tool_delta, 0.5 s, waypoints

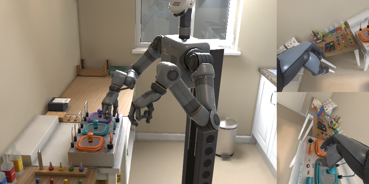R -142 702 1433, -1 100 -8, -47 -8 -88, 38, tips 16 20 124, 26 74 124, 6 75 124, -13 40 67. L 17 527 1038, 0 100 1, 94 0 34, 36, tips 17 -20 124, 26 -73 124, 6 -73 124, -13 -40 67. Base. Camera 1767, 0 36 93, 100 -1 0

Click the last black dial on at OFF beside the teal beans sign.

R422357496503496569501t500500500i500500500m500500500r500500500 L500500500500500500501t500500500i500500500m500499500r500500500 B500500500
